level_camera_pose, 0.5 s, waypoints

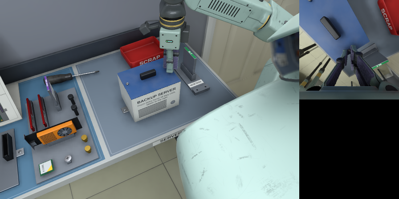R 43 478 534, 0 100 0, 19 0 98, 7. Camera 611, -3 77 64, 100 4 0
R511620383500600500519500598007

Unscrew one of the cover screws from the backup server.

R510619382500600500584500555023
